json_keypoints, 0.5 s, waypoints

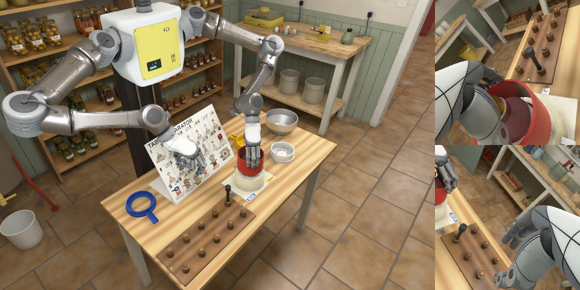R 546 -233 281, 0 0 -100, 90 43 1, 48, tips 13 19 134, 25 83 135, 7 83 135, -11 43 71. L 566 83 151, 0 0 -100, -71 70 0, 104, tips 8 13 130, 25 -116 132, 7 -118 133, -11 -114 131. Base. Camera 1123 -688 971, -54 56 -63, 72 69 -1
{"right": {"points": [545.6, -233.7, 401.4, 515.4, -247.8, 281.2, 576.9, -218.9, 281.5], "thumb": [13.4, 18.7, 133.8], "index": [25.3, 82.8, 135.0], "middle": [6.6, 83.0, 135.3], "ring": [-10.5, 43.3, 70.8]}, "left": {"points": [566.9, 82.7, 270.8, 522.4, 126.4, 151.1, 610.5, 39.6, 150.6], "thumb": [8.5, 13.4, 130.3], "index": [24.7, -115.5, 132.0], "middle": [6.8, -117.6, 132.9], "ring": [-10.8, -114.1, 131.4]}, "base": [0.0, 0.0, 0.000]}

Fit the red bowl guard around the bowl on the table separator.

{"right": {"points": [545.7, -233.6, 401.2, 515.4, -247.9, 281.0, 577.1, -218.8, 281.4], "thumb": [13.3, 17.9, 133.9], "middle": [6.6, 83.7, 135.3], "ring": [-10.4, 43.9, 70.3]}, "left": {"points": [566.5, 82.4, 244.3, 523.8, 124.5, 124.4, 609.1, 40.5, 124.3], "thumb": [6.4, 10.5, 130.4], "index": [25.2, -113.7, 132.1], "middle": [7.0, -115.6, 132.9], "ring": [-10.6, -112.2, 131.3]}}
